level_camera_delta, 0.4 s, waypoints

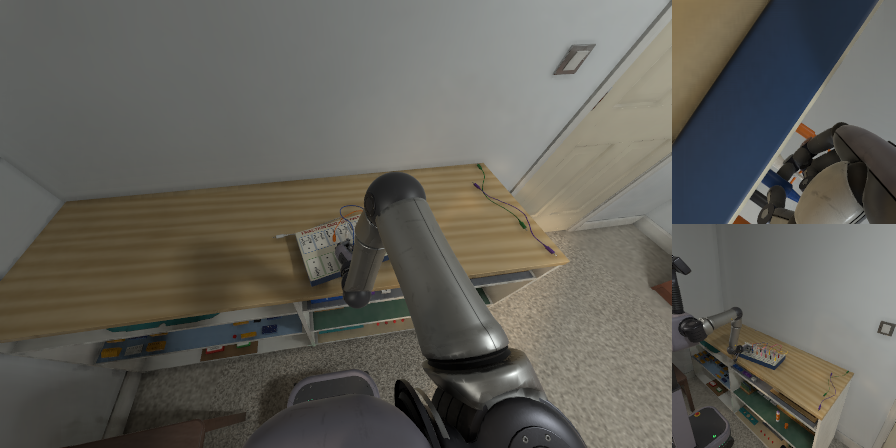R 57 612 392, 51 35 78, -84 -1 55, 1, tips 14 29 90, 16 47 91, 5 37 53, -9 36 47. Base. Head -8 52. Camera 673, 0 79 62, 100 0 0

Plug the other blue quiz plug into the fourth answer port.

R494497490499500500503t500497500i500502500m500500500r500500500 B500500500
